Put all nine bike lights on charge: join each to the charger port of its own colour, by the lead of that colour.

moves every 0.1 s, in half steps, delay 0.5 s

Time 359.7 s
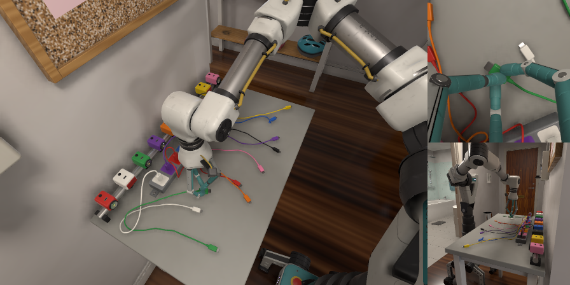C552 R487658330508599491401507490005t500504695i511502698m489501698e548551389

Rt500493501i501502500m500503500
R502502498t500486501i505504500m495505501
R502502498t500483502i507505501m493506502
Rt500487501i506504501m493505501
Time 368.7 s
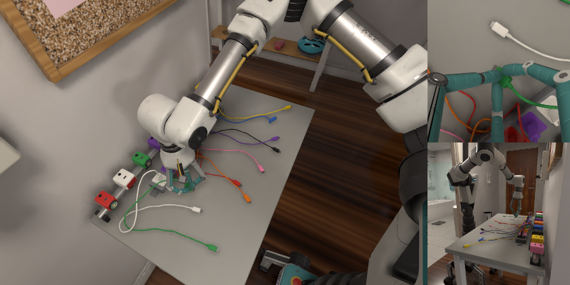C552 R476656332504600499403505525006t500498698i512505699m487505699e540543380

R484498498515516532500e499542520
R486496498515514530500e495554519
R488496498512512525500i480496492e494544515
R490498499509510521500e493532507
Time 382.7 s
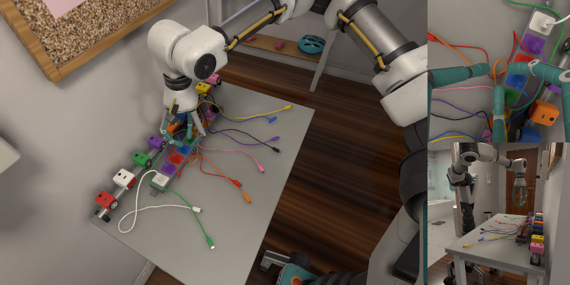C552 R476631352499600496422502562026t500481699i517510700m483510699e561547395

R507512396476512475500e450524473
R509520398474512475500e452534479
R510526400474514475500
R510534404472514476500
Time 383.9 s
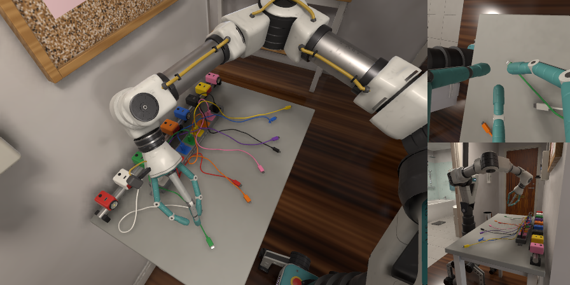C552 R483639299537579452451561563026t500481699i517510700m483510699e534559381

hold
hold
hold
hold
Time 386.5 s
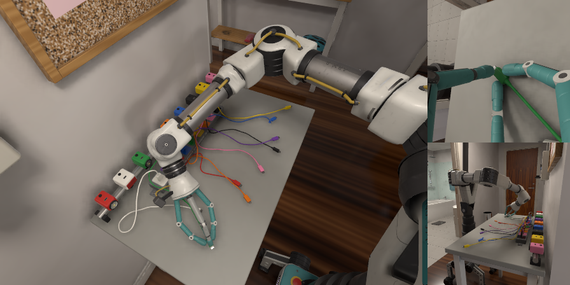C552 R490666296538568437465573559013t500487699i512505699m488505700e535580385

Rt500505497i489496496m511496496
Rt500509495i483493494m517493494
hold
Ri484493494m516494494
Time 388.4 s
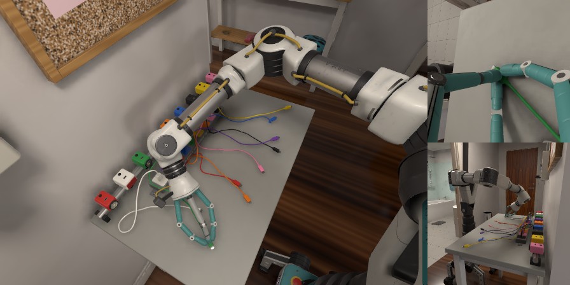C552 R490667296538568437465573559003t500498697i510503699m489503698e535581385

R490458516525488517500t500506497i486494494m515494494
R489458520529486520500t500505498e496424486
R488456526533484521500e498422484
R486458530536484525500e502420484
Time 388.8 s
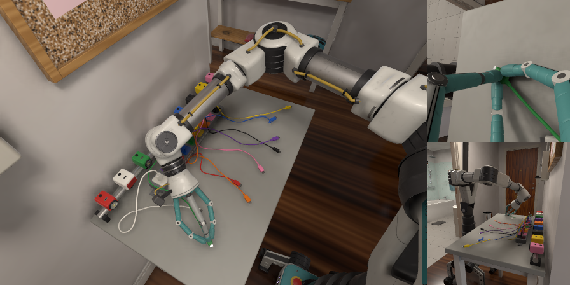C552 R490663297537571439463571560003t500498697i510504699m490503699e536578385

R487462532536484527500
R485464535534484527500
R485468537535482529500
R483470539533482530500
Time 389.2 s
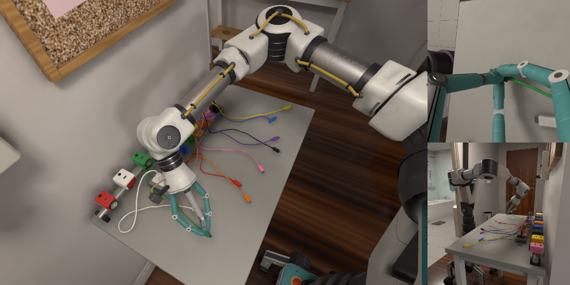C552 R488657301533581452453558566000t500501696i508499698m492505699e535567384

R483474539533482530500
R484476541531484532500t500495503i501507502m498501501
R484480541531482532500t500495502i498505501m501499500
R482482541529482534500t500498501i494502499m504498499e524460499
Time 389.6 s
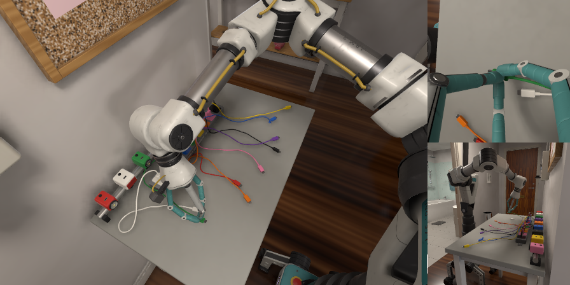C552 R484652308523593473439536571000t500501696i508499698m492505698e536554381

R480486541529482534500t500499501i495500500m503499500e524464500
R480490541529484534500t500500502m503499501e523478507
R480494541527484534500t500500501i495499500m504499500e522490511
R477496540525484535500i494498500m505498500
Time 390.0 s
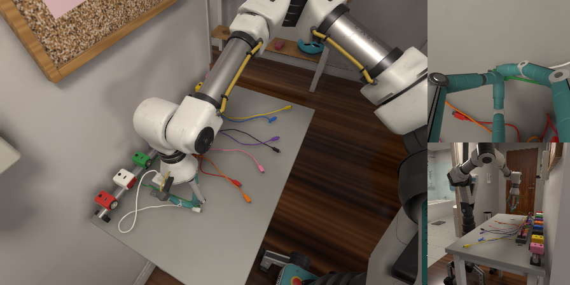C552 R480648316508599493428510568000t500500697i509500698m492505698e539545380

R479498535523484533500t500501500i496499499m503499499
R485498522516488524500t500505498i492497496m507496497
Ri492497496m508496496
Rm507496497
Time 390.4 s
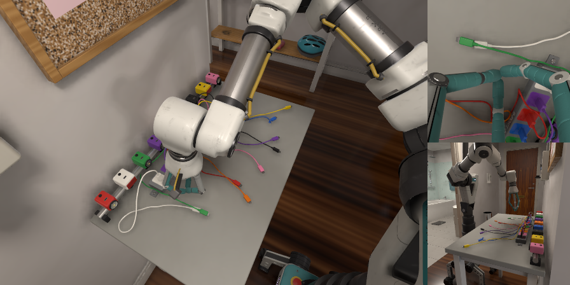C552 R475645325487599510422484560001t500498699i509503700m491504700e543539380

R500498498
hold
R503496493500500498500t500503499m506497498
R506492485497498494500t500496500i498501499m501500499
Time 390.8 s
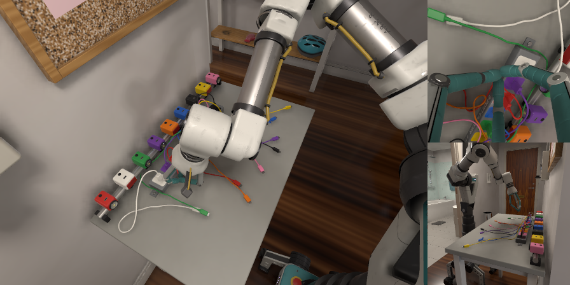C552 R470645332468592520422462549000t500498699i508503700m493504700e546539382

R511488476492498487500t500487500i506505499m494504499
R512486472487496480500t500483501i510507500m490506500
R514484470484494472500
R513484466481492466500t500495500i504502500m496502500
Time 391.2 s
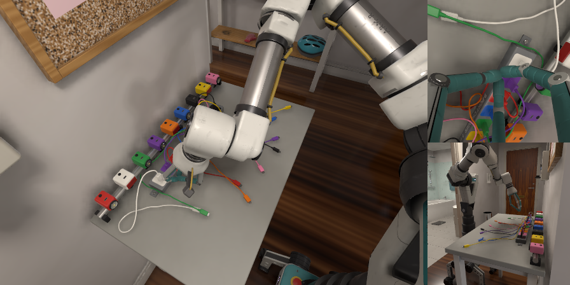C552 R470645333466592521422460548000t500498699i507503700m493504700e546539383

R513484462478492463500
R514486460478492461500
R514488460478492459500e469514484
R516492459478492459500
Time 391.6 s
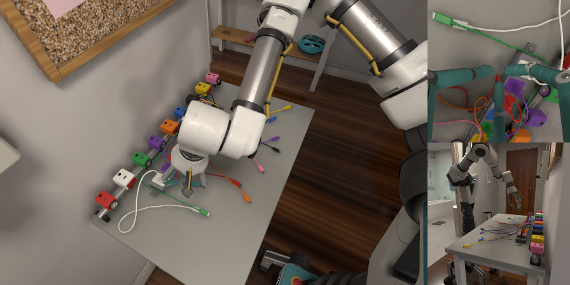C552 R472643329473595516418469549021t500483700i515509700m485509700e546538382

R516496459478492459500
R518500459480492458500
R519508461480490458500
R517516463482490458500
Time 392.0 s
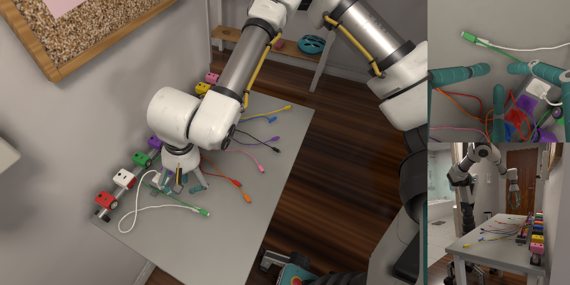C552 R475641323494600503412493547026t500480699i517510699m484509699e543538380

R515522467482492458500
R514532472482492458500
R513536478482492460500e446568465
R510540486485492464500
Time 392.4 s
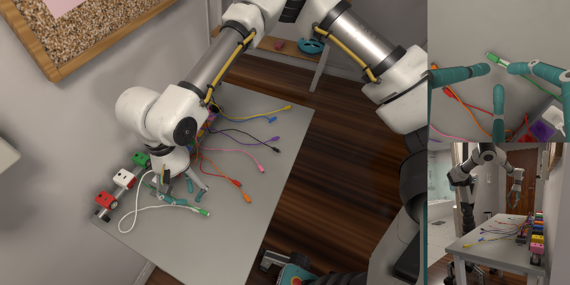C552 R480641315519598491412521542026t500480699i517510699m484509699e537542376

R509538491487494468500
R507534495490496475500
R506528497493496481500
hold
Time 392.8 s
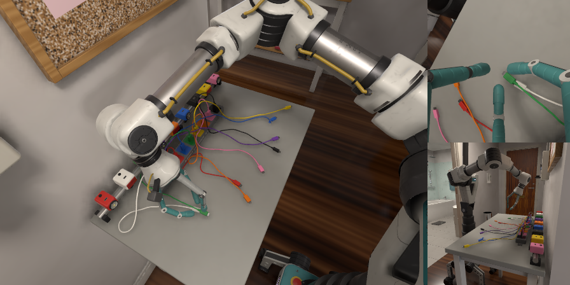C552 R484645310543589482418546533026t500480699i517510699m484509699e528552372

hold
hold
R501504506t500501500i499500500m501500500
R498512514500502502500t500502499i497498499m503498499
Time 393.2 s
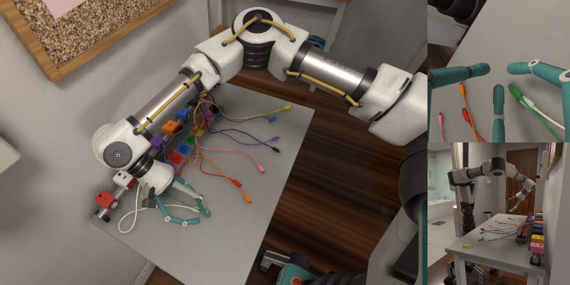C552 R487651308559578478427563527026t500480699i517510699m484509699e520563366

R496522527502506502500t500507498i492495497m508495497
R495530533t500501500i499499500m501500500
R495538533502506502500t500503499i496498499m504498499
R496544527500506502500t500498501i503502502m497502502
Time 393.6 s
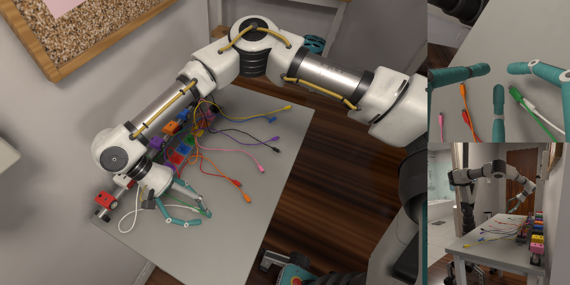C552 R487652308562575478429566525026t500480699i517510699m484509699e519566365

R499546518500508502500e501524506
R499542510e500522502
R500530502500506502500
R502520498m499500500
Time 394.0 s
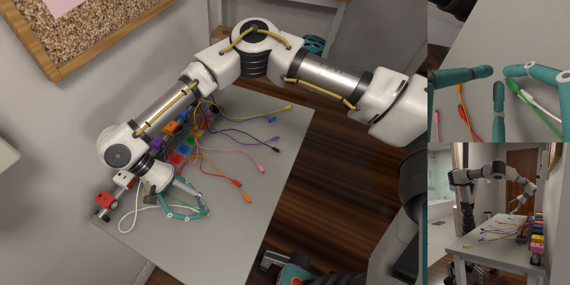C552 R486656313561576477429565527016t500484698i512507698m488507698e520568367

R502510498
R502504498502502500500
hold
Rt500502500i498500500m502500500
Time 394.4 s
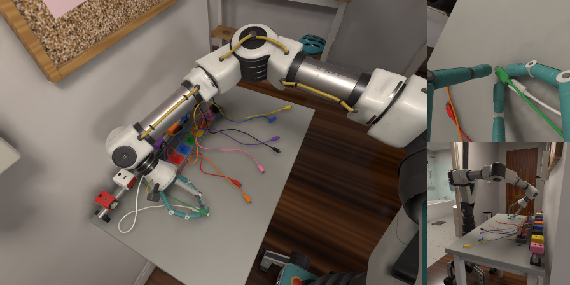C552 R485664316559576474430565530020t500483699i514508700m486508699e520572368

Rt500504501i496499501m504499501
hold
Rt500505500i500502500m500502500
Rt500506500
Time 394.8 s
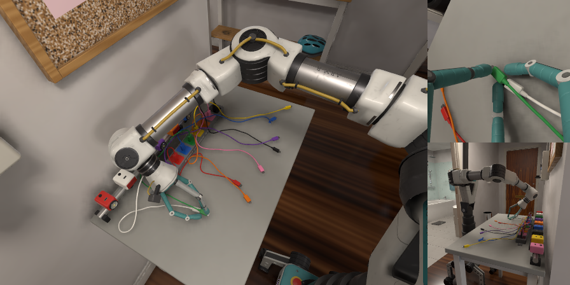C552 R485666316559577473430564531019t500483699i514507699m486507699e521573369

Rt500506500
Rt500502498i496499499m504499499
Rt500505497i489496497m510495497
Rt500509495i483492494m516492494
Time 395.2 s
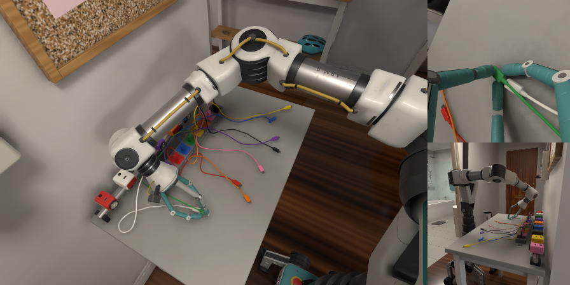C552 R485666316559577474430564532013t500487700i512504700m488505700e521573368

Rt500509497m516493494
Ri484494494m516494494
R500498498
Rm517494494
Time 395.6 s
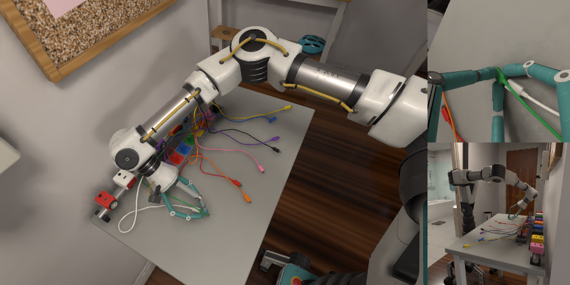C552 R485666316559577474430564532009t500492699i512505699m489505699e521573368

Ri483494494
Rm517495494
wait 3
R502494498
R500488498t500507498i482495494
R498482500500500502500
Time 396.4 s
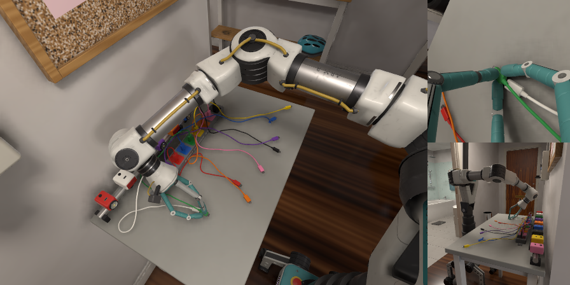C552 R485666316559577474430564532006t500494698i510504699m490504698e521573368

R496476503
R493472507503500508500t500505498i482495493m518495494
R491470509506500515500
R492472513512502525500m518496493
R492474515515502530500
R492476517517502534500i482495493e539440531
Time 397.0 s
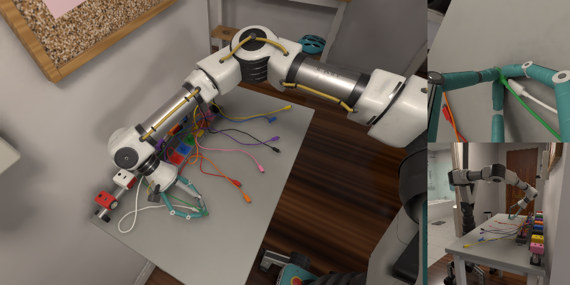C552 R485665316559577474430564532006t500495698i510505699m490505699e521573369

R490476518520502538500m517496494
R489478520520504542500i482496494
R489480520520504543500t500504499
R487482522520504543500i482496493
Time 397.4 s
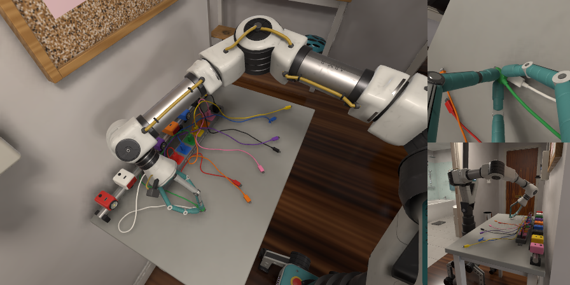C552 R483661318552582476426558534006t500495698i510505699m490505699e523568371

R487484522522502543500
R485486520522502543500t500503499m518496494e541454516
R485488520522502543500m518496493
R485490520522504543500
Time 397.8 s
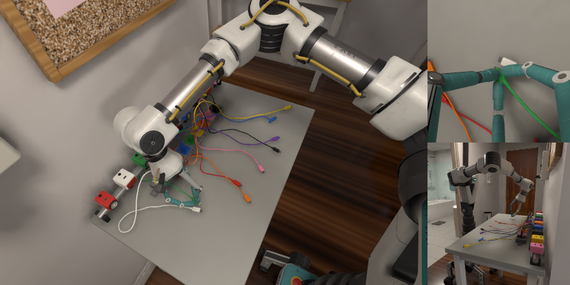C552 R480658322533593485416536540006t500495698i510505699m490505699e530557377

R485492520522504541500
R484494518522504541500i481496493
R484494516520502540500
R486496514519502536500t500502499
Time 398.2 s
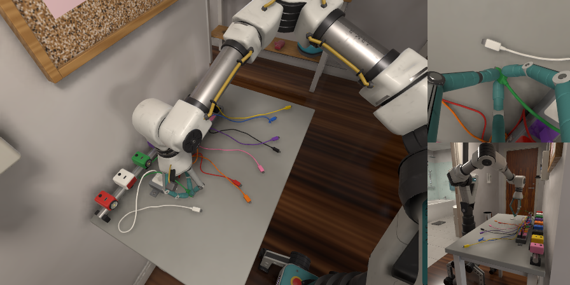C552 R476656328508600497411508544006t500495698i510505699m490505699e538548381

R488496512517502532500m519496493e508522515
R487496510514502526500e507534519
R491498507511500523500e507544521
R494498503508500515500e505536518
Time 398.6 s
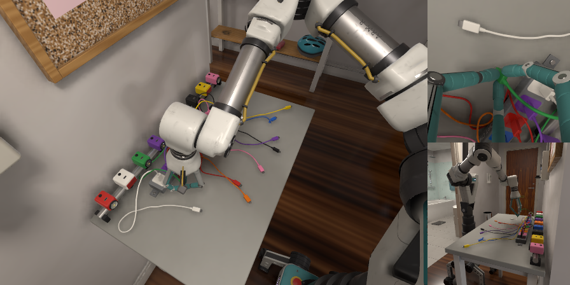C552 R471655333483598510413480546006t500495698i510505699m490505699e543544383

R498496500t500502500m519497493
hold
hold
hold
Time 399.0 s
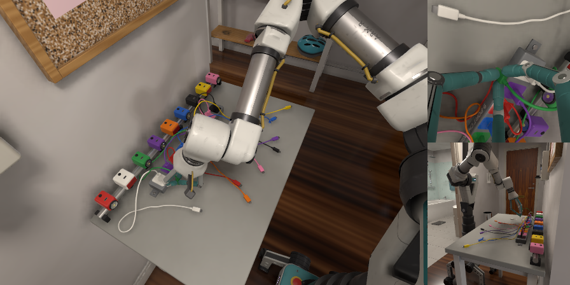C552 R468654336464591520420459544006t500495698i510505699m490505699e545546385

R496506501503500506500m519496493
R492512501508500513500e496542511
R490522503513500522500e492570515
R488526504516500528500e495592521
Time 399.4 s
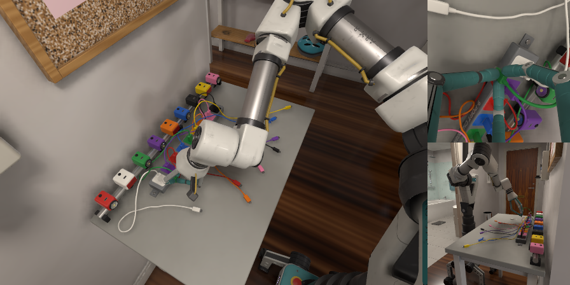C552 R466654337458588523423453542006t500494698i510505699m490506699e545550387

R490528503516500530500e499602522
R490526503514500526500e503604518
R492524503511500521500e506586515
R490518503e505562507
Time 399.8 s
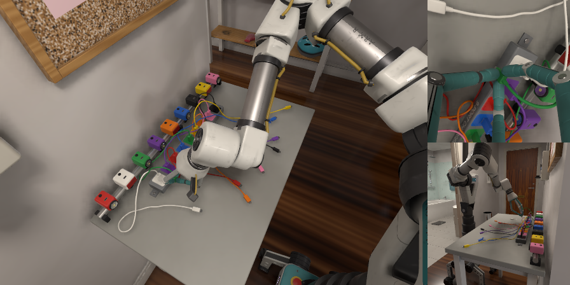C552 R466654337456587524424450541006t500494698i510505699m490506699e545552387

R492512501e505536505
R490504503503500504500
hold
hold
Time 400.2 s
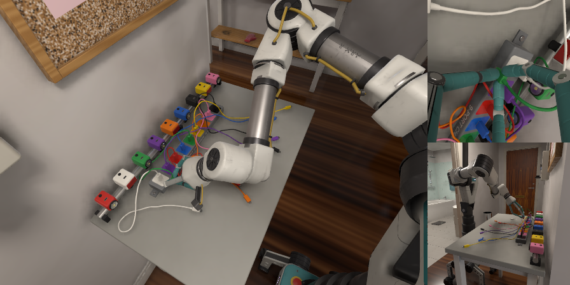C552 R463659339443576531433435536006t500494698i510505699m490506699e543568390

R496498501
hold
hold
R494496501500500500500t500501500i490498497m510498497
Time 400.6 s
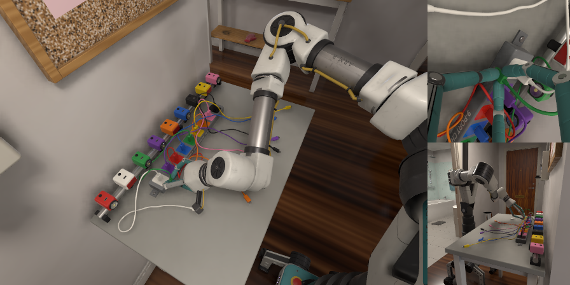C552 R461661340439572533437431534006t500494698i510505699m490505699e544576391

R492494503t500500501i500500501m500500501
R490492503t500499500i501501500m499501500
R490492503t500499499i501501499m499501499
R490492503500500498500t500499499i501502499m499502499
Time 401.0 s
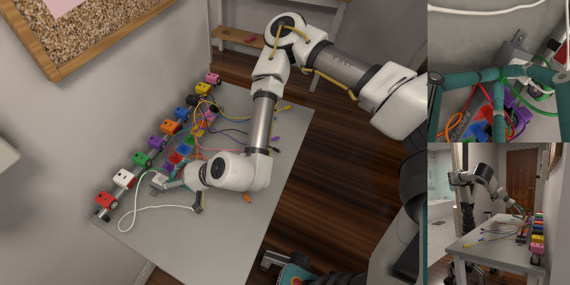C552 R461661340439572533437430534007t500494698i510505699m490505699e544577391

R490492503497500494500t500499500i502502500m498502500
R489492506492500487500
R485492508489502479500i500501500m500501500
R483494509486502474500t500503499i499500500m501499500
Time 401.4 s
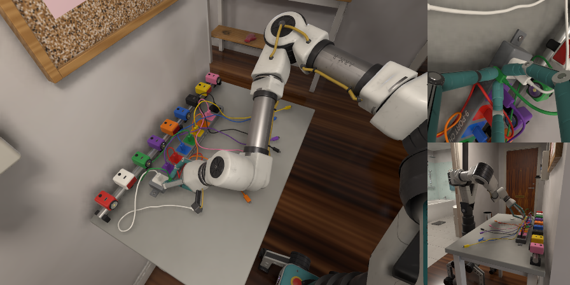C552 R460661340439572533437431534010t500492699i512505700m488505700e544576391

R483492509486500472500e501458496
R486494504489500479500t500502499i498499500m501500500
Rt500501500i496498501m503499501
Rt500501500m503499501
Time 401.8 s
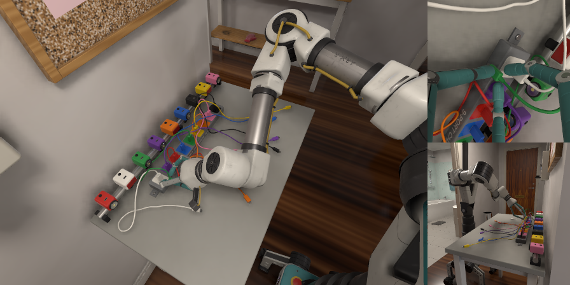C552 R460660340441575532434433535016t500487699i514507699m486507699e544575391

Ri496498500m504498500
Ri494497499m505497499
Rm505497500
Rt500503499i495497500m504498500
